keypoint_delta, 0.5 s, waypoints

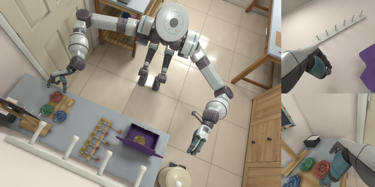R -471 1216 539, -20 69 -70, -96 1 28, 71, tips 21 -4 153, 22 120 155, 9 55 93. L 407 994 95, -46 49 -74, 26 87 42, 0, tips 20 -51 153, 30 -65 155, 6 -64 154. Base. Camera 1285, 11 91 40, 99 -12 0

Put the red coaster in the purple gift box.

R494550461496501501505501498t500501500i500499500m500500500 L500500500t501499499i500503499m500501500 B500500500
